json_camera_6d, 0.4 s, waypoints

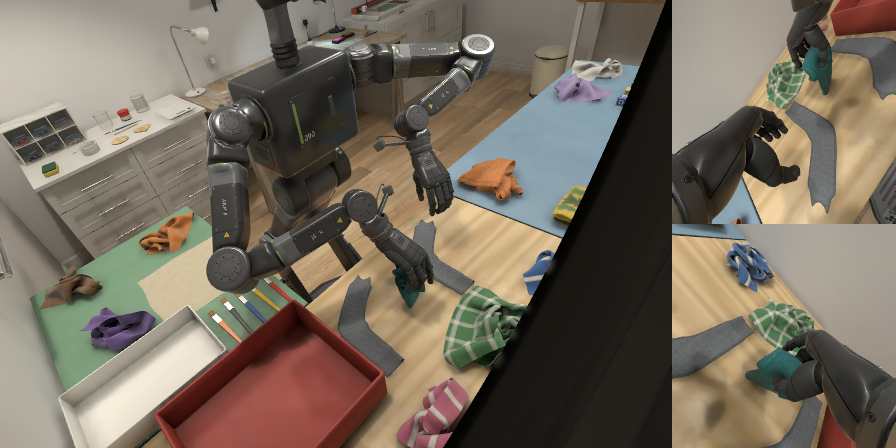R 177 121 924, 16 75 64, 84 24 -49, 27, tips 16 32 124, 21 95 127, 3 53 127, -13 70 121, -28 72 109. L 248 -55 1048, 18 75 64, -31 -57 76, 55, tips 15 -12 124, 21 -82 125, 4 -82 126, -13 -83 122, -28 -84 109. Base. Camera 1619, -17 -75 -64
{"right": {"position": [0.177, 0.121, 0.924], "rotation": [0.517, -0.617, 0.593, 0.841, 0.237, -0.487], "gripper": 0.027, "thumb": [0.016, 0.032, 0.124], "index": [0.021, 0.095, 0.127], "middle": [0.003, 0.053, 0.127], "ring": [-0.013, 0.070, 0.121], "little": [-0.028, 0.072, 0.109]}, "left": {"position": [0.248, -0.055, 1.048], "rotation": [-0.934, 0.333, -0.132, -0.311, -0.574, 0.758], "gripper": 0.055, "thumb": [0.015, -0.012, 0.124], "index": [0.021, -0.082, 0.125], "middle": [0.004, -0.082, 0.126], "ring": [-0.013, -0.083, 0.122], "little": [-0.028, -0.084, 0.109]}, "base": [0.000, 0.000, 0.000]}

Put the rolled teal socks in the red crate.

{"right": {"position": [0.081, 0.120, 0.841], "rotation": [0.591, -0.592, 0.548, 0.802, 0.359, -0.477], "gripper": 0.012, "thumb": [0.016, 0.041, 0.122], "index": [0.021, 0.096, 0.127], "middle": [0.004, 0.045, 0.124], "ring": [-0.013, 0.070, 0.121], "little": [-0.028, 0.072, 0.109]}, "left": {"position": [0.247, -0.055, 1.048], "rotation": [-0.934, 0.332, -0.132, -0.311, -0.574, 0.758], "gripper": 0.055, "thumb": [0.015, -0.012, 0.124], "index": [0.021, -0.082, 0.125], "middle": [0.004, -0.082, 0.126], "ring": [-0.013, -0.083, 0.122], "little": [-0.028, -0.084, 0.109]}, "base": [0.000, 0.000, 0.000]}
